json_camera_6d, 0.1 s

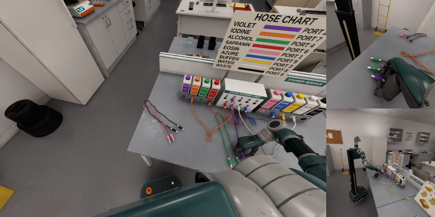R 438 264 647, -4 87 49, -99 -9 9, 12, tips 18 27 106, 17 66 108, 7 43 74, -10 40 66, -21 39 59. Base. Head -15 56. Camera 1514, 0 -56 -83
{"arm": {"position": [0.438, 0.264, 0.647], "rotation": [-0.120, 0.485, -0.866, -0.992, -0.093, 0.085], "gripper": 0.012, "thumb": [0.018, 0.027, 0.106], "index": [0.017, 0.066, 0.108], "middle": [0.007, 0.043, 0.074], "ring": [-0.010, 0.040, 0.066], "little": [-0.021, 0.039, 0.059]}, "base": [0.000, 0.000, 0.000], "head": [-0.262, 0.978]}

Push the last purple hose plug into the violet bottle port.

{"arm": {"position": [0.438, 0.273, 0.658], "rotation": [-0.121, 0.483, -0.867, -0.992, -0.095, 0.086], "gripper": 0.012, "thumb": [0.018, 0.028, 0.106], "index": [0.017, 0.067, 0.107], "middle": [0.006, 0.044, 0.073], "ring": [-0.010, 0.040, 0.066], "little": [-0.021, 0.039, 0.059]}, "base": [0.000, 0.000, 0.000], "head": [-0.262, 0.978]}
